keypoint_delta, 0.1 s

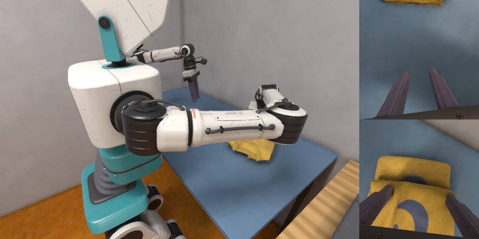R 402 468 706, 24 89 38, 83 2 -56, 110. L 81 358 864, 18 98 -8, -42 0 -91, 41. Base. Camera 555, -2 50 87, 100 4 0

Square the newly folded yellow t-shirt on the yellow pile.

R515491496505501493490501503 L525506488514499508497498505
